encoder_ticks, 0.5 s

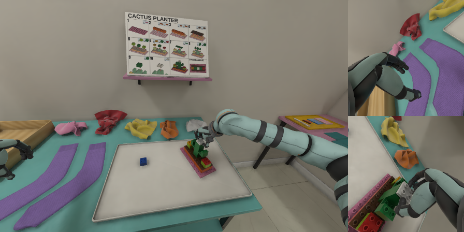R joints 71 80 -52 110 90 -74 60, 569 -271 115, -2 -1 -100, 98 22 -2, 15, tips 13 21 89, 15 59 89, 5 38 53. L joints 139 98 -123 119 -119 64 -140, 521 337 186, 0 0 -100, -100 -8 0, 53, tips 13 -6 104, 18 -72 106, 3 -72 105. Torso joints 165. Base. Head -15 18. Camera 207 -23 503, 83 -24 -51, -25 -97 6
2859,2954,1460,3296,3075,1206,2728,15,13,21,89,15,59,89,5,38,53,3626,3163,645,3403,689,2772,450,53,13,-6,104,18,-72,106,3,-72,105,165,0,0,2048,1881,2250

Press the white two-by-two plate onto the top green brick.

2870,2957,1462,3296,3093,1193,2726,21,13,15,90,15,64,89,5,38,53,3628,3165,645,3405,688,2774,449,53,13,-7,105,18,-72,106,3,-72,105,165,0,0,2048,1881,2251
